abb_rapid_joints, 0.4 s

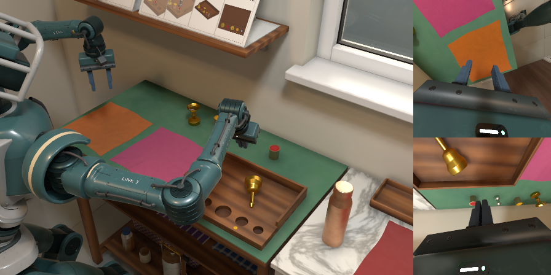R joints 95 77 -85 97 90 -70 4, 522 -418 152, 48 14 -87, -28 96 0, 3. L joints 108 31 -86 99 -73 100 -58, 430 101 210, 0 0 -100, -78 62 0, 44. Torso joints 277. Base. Camera -374 -1018 983, 62 51 -60, 63 -78 -2
T_ROB_R: MoveAbsJ [94.7,77.3,-84.8,96.7,90.3,-69.9,3.7], vmax, fine, tool0;
T_ROB_R: g_MoveTo 2.9;
T_ROB_L: MoveAbsJ [107.7,31.1,-85.6,99.4,-72.9,100.4,-57.9], vmax, fine, tool0;
T_ROB_L: g_MoveTo 44.5;
Set_torso [277.0];
Set_base [0.0,0.0,0.0];

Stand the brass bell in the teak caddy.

T_ROB_R: MoveAbsJ [95.5,76.7,-84.6,96.9,87.7,-75.4,15.0], vmax, fine, tool0;
T_ROB_R: g_MoveTo 6.5;
Set_base [-0.1,0.0,0.0];
